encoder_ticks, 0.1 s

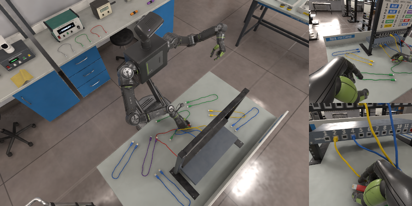R joints 51 32 -92 100 -6 -61 139, 522 -45 16, 37 52 -77, 86 -50 8, 13, tips 16 27 125, 15 65 125, 6 44 74, -10 40 66, -21 39 59. L joints -3 55 47 104 102 -102 11, 332 418 287, -11 -63 -77, -99 17 0, 14, tips 15 -27 124, 15 -67 126, 6 -43 74, -10 -41 66, -22 -40 59. Torso joints 450. Base. Camera 767 -561 1322, -39 31 -87, 69 72 -6
2634,2415,1006,3190,1985,1349,3633,13,16,27,125,15,65,125,6,44,74,-10,40,66,-21,39,59,2019,2668,2585,3231,3210,890,2177,14,15,-27,124,15,-67,126,6,-43,74,-10,-41,66,-22,-40,59,450,0,0,2048

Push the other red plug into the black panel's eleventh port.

2628,2427,1005,3197,1981,1351,3633,16,9,24,125,15,66,125,6,44,74,-10,40,66,-21,39,60,2020,2669,2584,3231,3209,890,2177,14,15,-26,124,15,-68,126,6,-43,74,-10,-41,66,-22,-40,59,450,0,0,2048
